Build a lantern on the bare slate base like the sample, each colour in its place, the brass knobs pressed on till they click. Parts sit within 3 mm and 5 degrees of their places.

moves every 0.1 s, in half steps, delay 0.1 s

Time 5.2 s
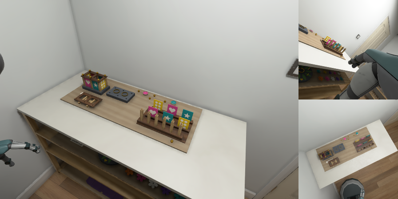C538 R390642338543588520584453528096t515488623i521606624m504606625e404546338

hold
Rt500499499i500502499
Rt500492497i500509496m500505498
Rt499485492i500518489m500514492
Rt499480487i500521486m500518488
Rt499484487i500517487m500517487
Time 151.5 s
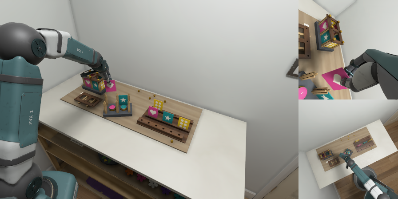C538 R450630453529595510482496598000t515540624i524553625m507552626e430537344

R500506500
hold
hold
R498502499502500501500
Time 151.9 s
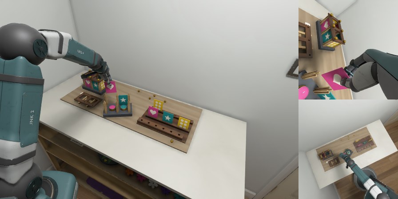C538 R450631453529595509481496598000t515540624i524553625m507552626e430538345

R496506499504502501500
hold
R500504500
R500508500
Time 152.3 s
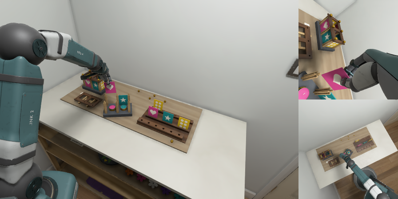C538 R450632453529595511482494598000t515540624i524553625m507552626e430538344

R500514500
R500516500t500509497m499493497
R500516500
R500512500
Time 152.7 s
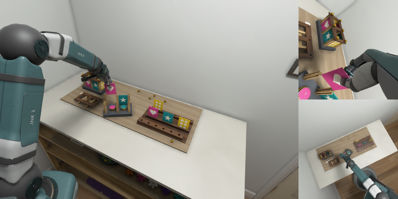C538 R450635453529595511482494598000t515539624i524553625m507552626e430539346

R500508500
R497504500
R496504499500498500500
R496504499
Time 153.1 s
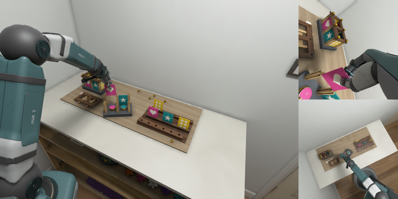C538 R449637453529595511482494598000t515539624i524553625m507552626e430539346

R498508499
R500510500500500500500
R502512501
R502508501
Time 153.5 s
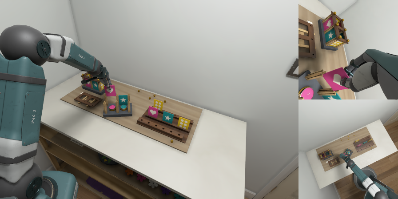C538 R449638453529595511481494598000t515539624i524553625m507552626e430539347

hold
hold
R503512500499502502500
R507526501498504503500
R509534502498506503500
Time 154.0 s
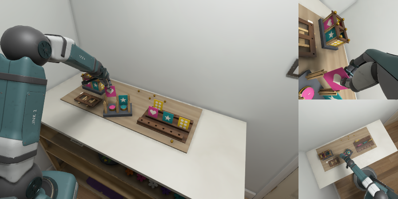C538 R450641453528595510482495598000t515539624i524553625m507552626e431541349

R506536502499504504500
R503542500
R501550498499502502500
R501552498
